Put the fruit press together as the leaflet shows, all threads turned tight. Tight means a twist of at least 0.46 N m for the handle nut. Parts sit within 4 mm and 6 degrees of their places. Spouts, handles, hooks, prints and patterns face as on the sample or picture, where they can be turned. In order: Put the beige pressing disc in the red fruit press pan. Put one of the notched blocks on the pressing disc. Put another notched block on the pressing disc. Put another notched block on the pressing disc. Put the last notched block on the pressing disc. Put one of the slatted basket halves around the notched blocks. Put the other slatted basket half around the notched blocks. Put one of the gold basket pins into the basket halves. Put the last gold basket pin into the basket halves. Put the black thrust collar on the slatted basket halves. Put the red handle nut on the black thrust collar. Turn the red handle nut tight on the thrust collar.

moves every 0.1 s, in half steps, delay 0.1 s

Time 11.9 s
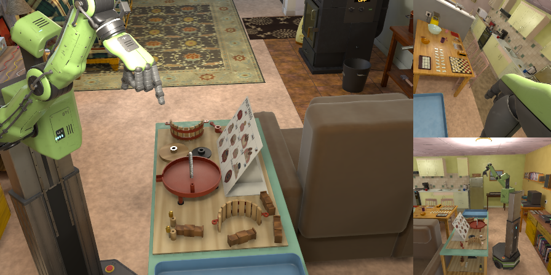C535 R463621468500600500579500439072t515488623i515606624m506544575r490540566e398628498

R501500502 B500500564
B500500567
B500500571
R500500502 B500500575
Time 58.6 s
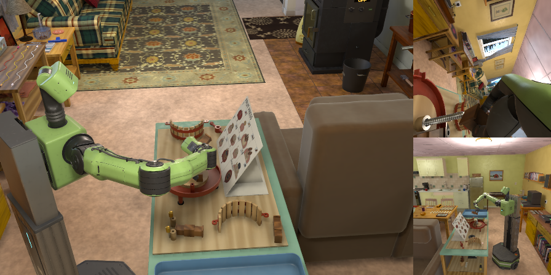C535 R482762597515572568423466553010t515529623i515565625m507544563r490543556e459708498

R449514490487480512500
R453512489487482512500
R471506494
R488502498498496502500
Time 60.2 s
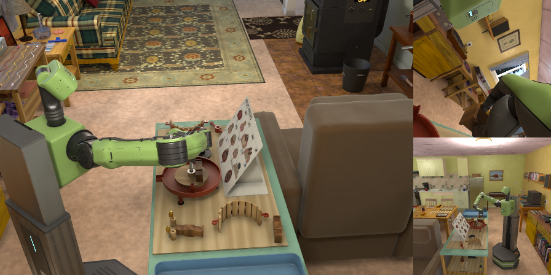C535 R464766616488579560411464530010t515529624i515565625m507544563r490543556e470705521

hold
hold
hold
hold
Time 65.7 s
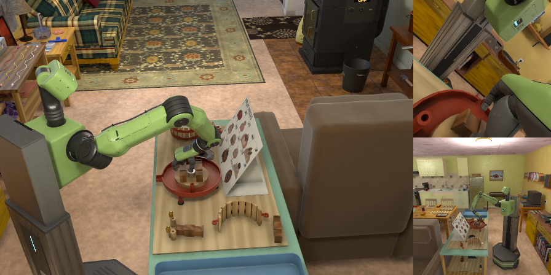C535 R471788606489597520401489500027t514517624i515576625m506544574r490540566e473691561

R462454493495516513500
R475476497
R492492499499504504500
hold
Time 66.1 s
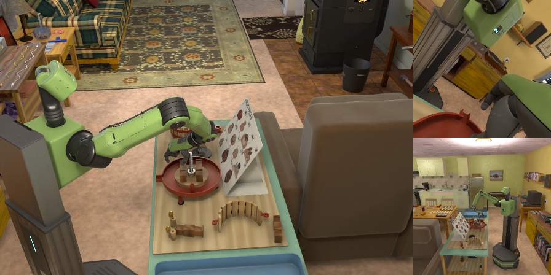C535 R464778605483597519402481510029t514516624i515577625m506544574r490540566e471687553

R500500500
B500500501
B500500511
B500500529
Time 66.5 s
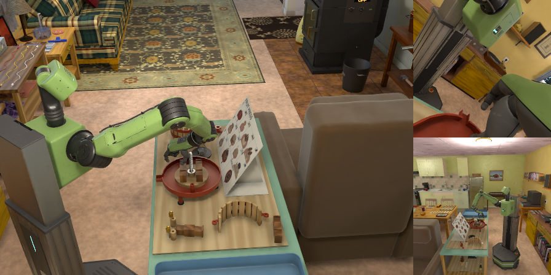C535 R464778605483597519402481511029t514516624i515577625m506544574r490540566e471688552

B500500546
B500500553
B500500549
B500500535
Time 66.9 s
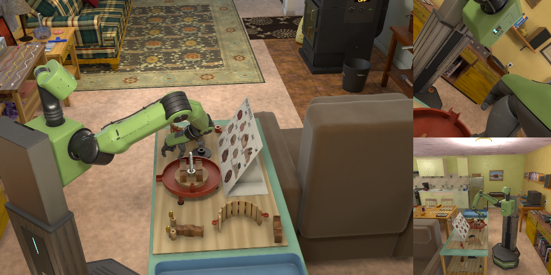C535 R460778617481597517402481500029t514516624i515577625m506544574r490540566e472688565

B500500515
hold
hold
hold
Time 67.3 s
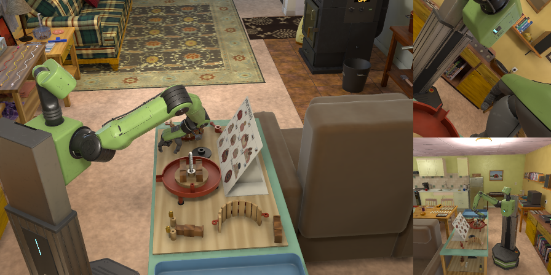C535 R456778624480597515402481493029t514516624i515577625m506544574r490540566e472688573

hold
hold
hold
R509494508507506497500
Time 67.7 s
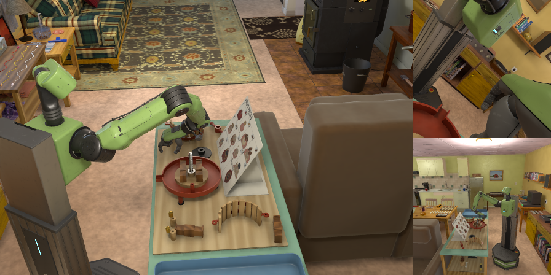C535 R457778623480597515402481494029t514516624i515577625m506544574r490540566e472688572

R521490520513514494500
R531490530518520490500
R536494536523524486500
R544494539526526485500
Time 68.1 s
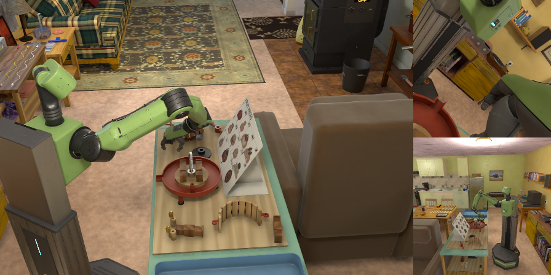C535 R461777627485596524401485501029t514516624i515577625m506544574r490540566e473688568

R547494538526526485500
R552490537526528485500
R554488535524528487500
R557486533524528487500
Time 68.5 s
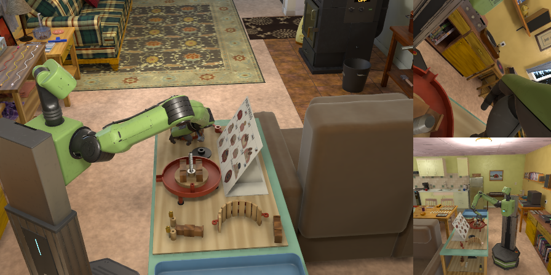C535 R471775636502590543402493518029t514516624i515577625m506544574r490540566e474691560

R558484531524528487500
R562482529523530486500
R564478525523530486500
R567476520522530488500
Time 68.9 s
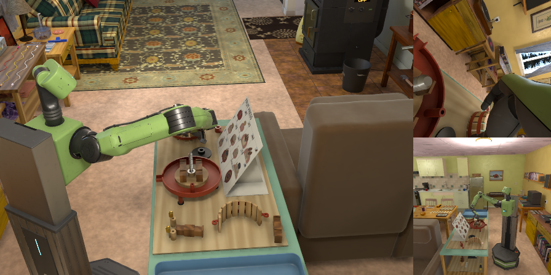C535 R486771643523580556408498540029t514516624i515577625m506544574r490540566e476696550

R569474517522530488500
R570474512522530488500
R572474509522532488500
R573474503521532489500
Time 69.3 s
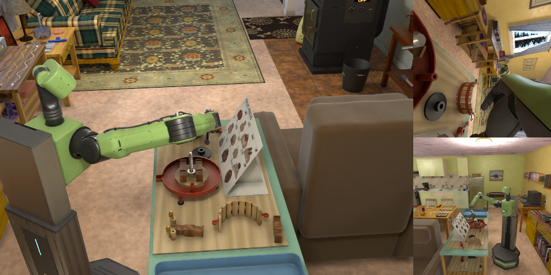C535 R499766646539569560417498556029t514516624i515577625m506544574r490540566e477700546

R574472498521532489500
R574472494520532491500
R575472489520534491500
R575472485520534491500
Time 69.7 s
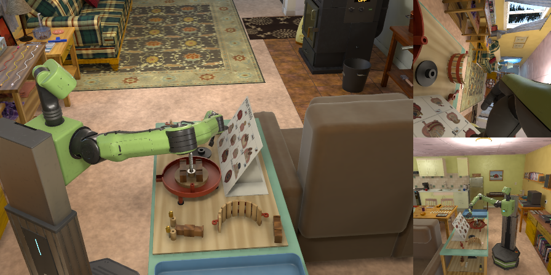C535 R518759646560556557434493575029t514516624i515577625m506544574r490540566e477708539

R574474479519534493500
R574474475519534493500
R574476471518536494500
R572478467518536494500
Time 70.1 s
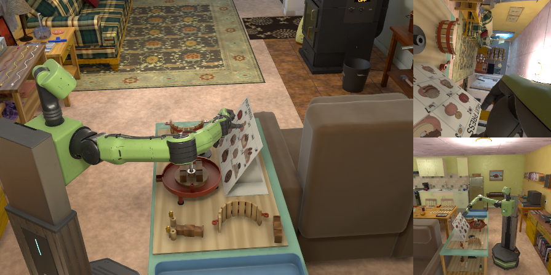C535 R534753641576545547454485588029t514516624i515577625m506544574r490540566e477715534

R571482461517536496500
R569484456517536496500
R567486452515536498500
R563490447515536498500
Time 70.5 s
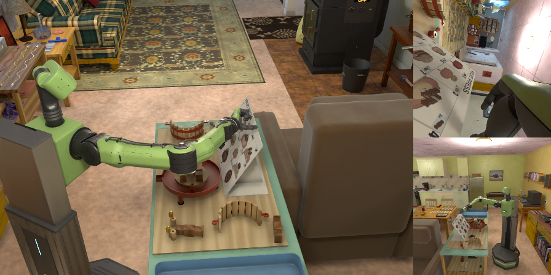C535 R550749632587538531478475594029t514516624i515577625m506544574r490540566e477723532

R560494445514536499500
R557498441513538501500
R555504440513538501500
R552506438512538503500
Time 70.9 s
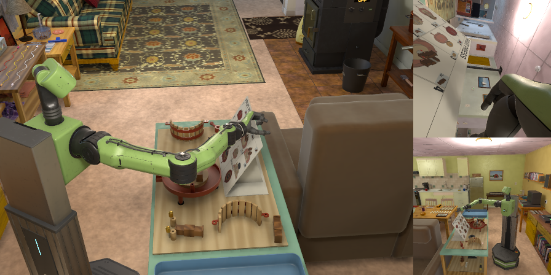C535 R563748619592537511503465594029t514516624i515577625m506544574r490540566e477731530

R549510436512538503500
R544514433511538505500
R539520432510536506500
R535524432510536506500
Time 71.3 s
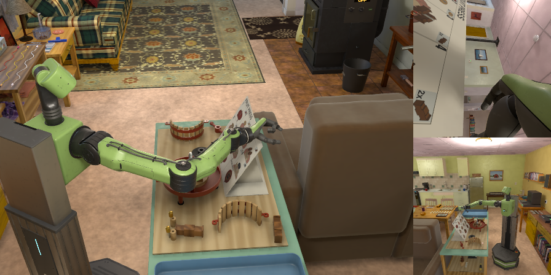C535 R572750606592539492526458587029t514516624i515577625m506544574r490540566e477737530

R530528432510538506500
R527532432511538509500
R522536434511536509500
R516542435510536511500
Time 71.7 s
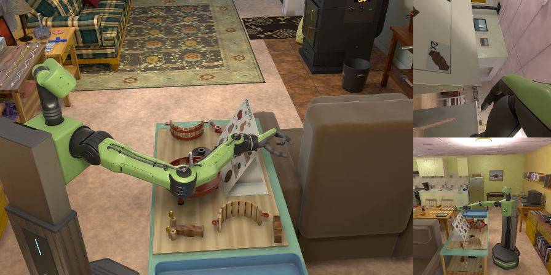C535 R578757591584546471550455574029t514516624i515577625m506544574r490540566e476744531

R513544437507536511500
R509548440508536514500
R502550443508536514500
R496554446507536516500
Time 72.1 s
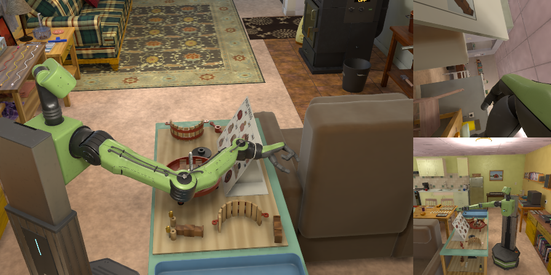C535 R581768575567557453573457553029t514516624i515577625m506544574r490540566e476753535

R492556448506534518500
R487560452506534518500
R482562456506534520500
R477564460505534522500
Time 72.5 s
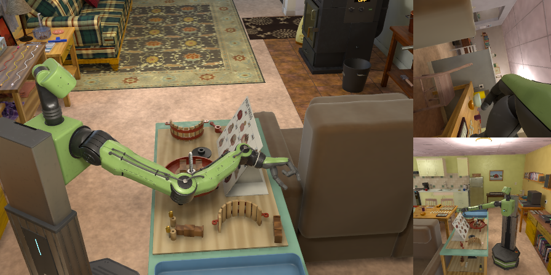C535 R579779566549566443587464534029t514516624i515577625m506544574r490540566e476758538

R473564464505532522500
R469564470505530522500
R467564473505530522500
R470560477504526521500
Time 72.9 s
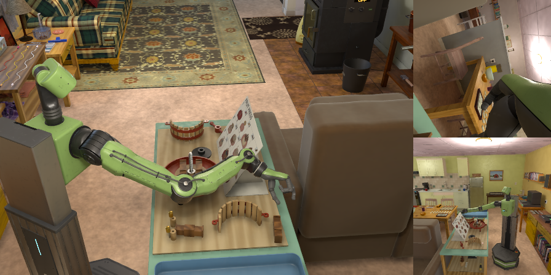C535 R572793558524575438597478511029t514516624i515577625m506544574r490540566e475763544

R475550483502520515500
R485528491501510510500
hold
hold
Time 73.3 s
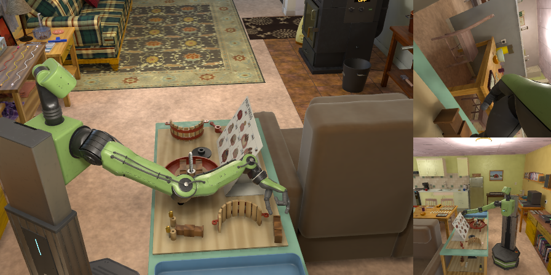C535 R566804554505578438599490496029t514516624i515577625m506544574r490540566e475766549

hold
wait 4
R500518500501498498500
R500538500502496497500
R497544501
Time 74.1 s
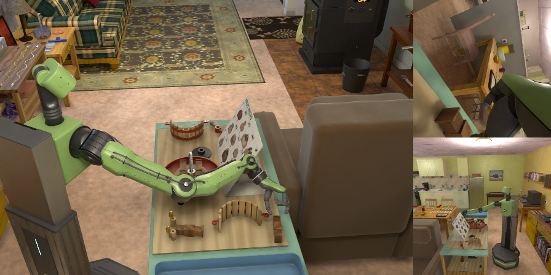C535 R567806554507578438599489498028t514517624i515577625m506544574r490540566e474768548

R497540501503496499500t502499500
R499534502
R500524500503498499500
R499524502
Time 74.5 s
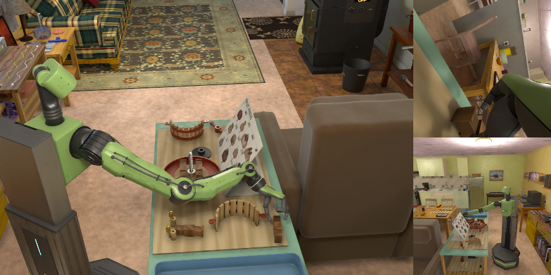C535 R567813554509579439599489500028t515517624i515577625m506544574r490540566e473769548

R502518501502500501500e499510502
R502512501
hold
hold
